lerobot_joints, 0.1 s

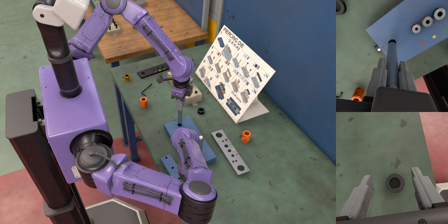R joints 93 48 63 123 -67 -126 30, 388 -265 63, 4 -56 -83, -100 -6 0, 60. L joints 140 10 33 107 -23 -56 23, 459 91 158, 0 0 -100, -67 -74 0, 20. Torso joints 811. Base. Camera 91 -775 1077, 24 66 -71, 94 -34 -1
{"right_j1.pos": 93.4, "right_j2.pos": 47.6, "right_j3.pos": 62.7, "right_j4.pos": 123.2, "right_j5.pos": -66.7, "right_j6.pos": -126.3, "right_j7.pos": 29.8, "right_grip.pos": 64, "left_j1.pos": 140.3, "left_j2.pos": 9.7, "left_j3.pos": 33.2, "left_j4.pos": 107.3, "left_j5.pos": -23.4, "left_j6.pos": -56.4, "left_j7.pos": 22.6, "left_grip.pos": 21, "t1.pos": 811.4, "forward.pos": 0.0, "left.pos": 0.0, "turn_left.pos": 0.0}

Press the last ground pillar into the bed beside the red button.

{"right_j1.pos": 93.4, "right_j2.pos": 47.6, "right_j3.pos": 62.6, "right_j4.pos": 123.3, "right_j5.pos": -66.8, "right_j6.pos": -126.3, "right_j7.pos": 29.9, "right_grip.pos": 64, "left_j1.pos": 139.0, "left_j2.pos": 8.9, "left_j3.pos": 32.4, "left_j4.pos": 107.7, "left_j5.pos": -25.3, "left_j6.pos": -53.3, "left_j7.pos": 22.5, "left_grip.pos": 0, "t1.pos": 811.5, "forward.pos": -0.1, "left.pos": 0.0, "turn_left.pos": 0.0}
